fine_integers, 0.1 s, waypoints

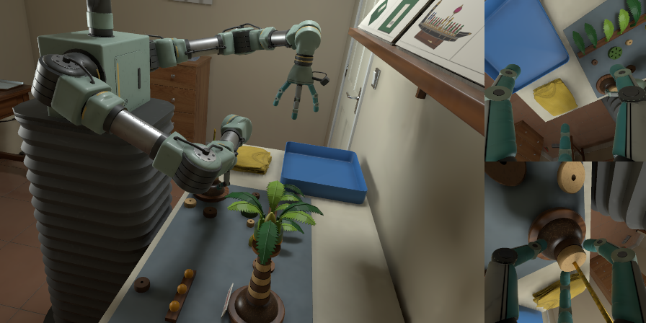R 346 106 81, -31 30 -90, -64 63 44, 65, tips 0 -40 147, 35 20 146, -35 20 146. L 582 256 319, 0 0 -100, 0 -100 0, 142, tips 0 82 147, 71 -41 147, -71 -41 147. Base. Camera 571 -909 648, -12 89 -43, 98 18 10
34579,10637,8135,11197,-26783,-6131,6510,0,-4042,14669,3527,2023,14641,-3515,2025,14635,58159,25581,31925,31398,14,-20,14210,0,8201,14656,7109,-4105,14652,-7109,-4105,14653,0,0,0

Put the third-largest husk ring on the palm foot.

35004,10297,9002,11197,-26787,-6135,6595,0,-4070,14674,3511,2026,14637,-3530,2071,14630,58160,25597,31921,31409,16,-6,14210,0,8201,14656,7110,-4105,14652,-7110,-4105,14652,5,-6,-2
